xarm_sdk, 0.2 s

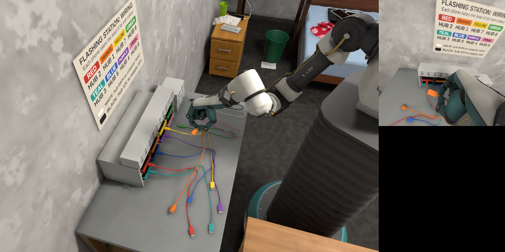R 449 -393 1084, 43 8 -90, 18 -98 0, 0, tips 17 35 107, 20 49 108, 7 45 62, -10 44 55, -22 42 50. Base. Camera 871 -4 1768, -46 -46 -76, -71 71 0
arm.set_servo_cartesian([449.4, -393.1, 1083.7, 179.9, -26.1, 10.2])
arm.set_gripper_position(0)
arm.move_thumb(17.4, 35.1, 107.1)
arm.move_index(19.8, 49.1, 108.3)
arm.move_middle(6.7, 45.0, 61.8)
arm.move_ring(-10.0, 43.7, 55.3)
arm.move_little(-22.0, 41.9, 50.4)
base.move(0.0, 0.0, 0.0)

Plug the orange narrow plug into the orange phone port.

arm.set_servo_cartesian([447.2, -391.6, 1085.2, 179.9, -26.1, 10.3])
arm.move_thumb(18.4, 46.2, 101.1)
arm.move_index(21.4, 39.1, 100.4)
arm.move_middle(6.6, 45.2, 62.6)
arm.move_ring(-10.2, 43.4, 55.7)
arm.move_little(-21.6, 41.9, 50.5)
base.move(13.0, -18.0, -0.5)
